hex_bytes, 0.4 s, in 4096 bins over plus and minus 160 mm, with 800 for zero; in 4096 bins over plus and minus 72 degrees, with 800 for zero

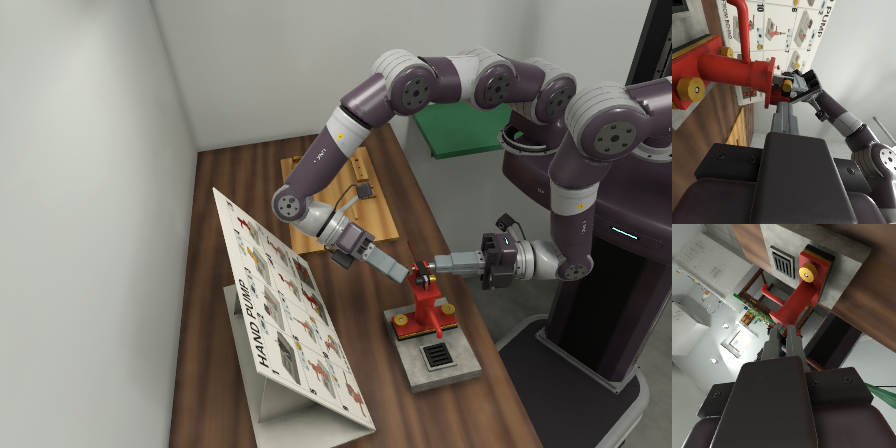R 55 662 618, 79 51 -34, -16 70 69, 12. L 134 661 633, -100 -1 0, 1 -100 1, 0. Base. Camera 815, -5 66 75, 100 8 0

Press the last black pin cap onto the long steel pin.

7BE7FC840800800800FFF803800826800800800FFF800800800
